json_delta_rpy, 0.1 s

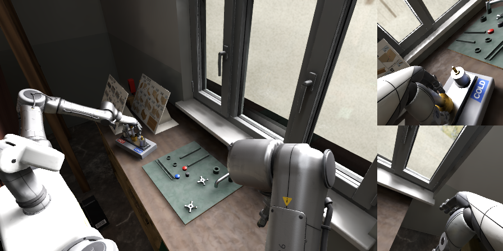R 454 -481 1224, 0 1 -100, 88 -48 0, 104, tips 9 -10 133, 25 112 135, 7 113 135, -11 113 131. L 593 484 870, 0 0 -100, -93 36 1, 36, tips 14 -24 134, 26 -76 135, 7 -76 135, -11 -45 63. Base. Camera 101 -566 1690, 55 61 -57, 71 -70 -5

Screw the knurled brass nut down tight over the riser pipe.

{"left": {"position": {"x": 0.0, "y": -0.4, "z": 0.0}, "rotation": {"roll": 0.0, "pitch": -0.1, "yaw": -6.1}, "grip": 0.20}}
